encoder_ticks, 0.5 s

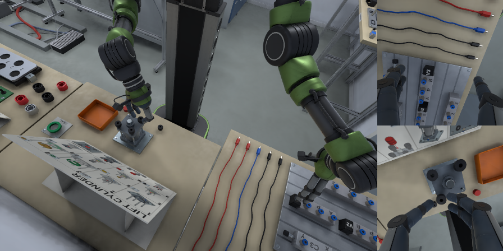R joints -27 1 97 26 -71 133, 449 11 144, -1 -6 -100, -33 -94 6, 25, tips 0 -21 145, 12 20 146, -12 22 146. L joints 41 33 51 -27 -113 -45, 442 594 139, 0 0 -100, -100 0 0, 126, tips 0 75 145, 12 -74 147, -12 -74 147. Torso joints 845. Base. Camera 807 267 726, -56 -12 -82, -35 93 10
1740,2059,3150,2341,1238,3566,25,0,-21,145,12,20,146,-12,22,146,2512,2418,2627,1739,759,1537,126,0,75,145,12,-74,147,-12,-74,147,845,0,0,2048

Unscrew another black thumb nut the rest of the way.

1738,2051,3167,2320,1256,3620,14,0,-17,145,12,12,147,-12,13,147,2512,2417,2628,1739,758,1536,126,0,75,145,12,-74,147,-12,-74,147,845,0,0,2048
